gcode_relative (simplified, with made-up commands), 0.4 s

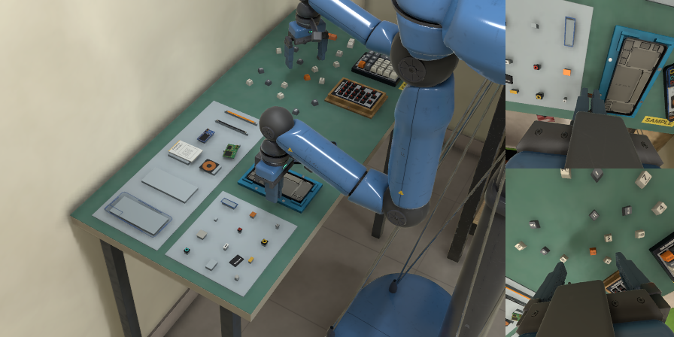R 589 -235 967, 0 0 -100, -50 -87 0, 94. L 364 240 944, 0 1 -100, 7 -100 -1, 9. Base. Camera -253 1144 2128, 42 -57 -71, -80 -60 0

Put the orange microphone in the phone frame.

T2 G91 G1 X-32.6 Y-43.9 Z-12.3 A0.0 B0.3 C0.5 S7.2
